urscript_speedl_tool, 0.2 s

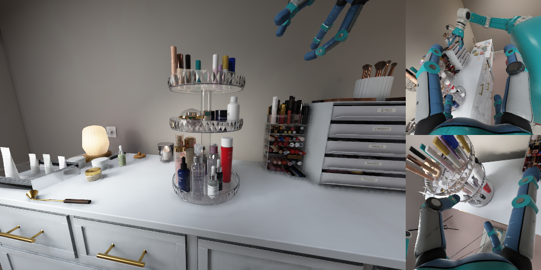R 184 -132 297, -42 68 60, 47 73 -49, 66, tips 0 -40 123, 95 0 110, 0 39 123, -96 0 108. L -201 -179 97, 97 18 15, 22 -41 -89, 126, tips 0 73 123, 73 0 123, 0 -73 123, -73 0 123. Camera 295, 0 19 98, 100 0 0

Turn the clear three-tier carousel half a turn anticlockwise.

halt
